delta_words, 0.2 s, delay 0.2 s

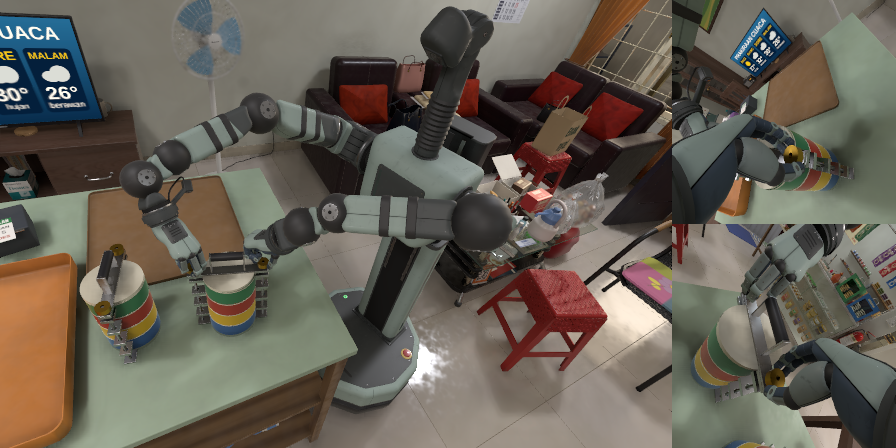R -219 596 471, 1 100 1, 76 0 -65, 22, tips 13 23 105, 20 57 105, 5 57 105, -9 34 55. L -74 596 504, -1 100 1, 86 1 -51, 22, tips 13 -22 105, 20 -56 105, 5 -56 105, -9 -34 55. Base. Camera 810, 10 67 73, 99 -15 0

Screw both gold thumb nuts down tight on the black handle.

R right 0 cw 8 close 17t500511497i499494499m500495499r500500496 L right 0 cw 8 close 17t500491497i499505498m500504498r500500497 B500500500
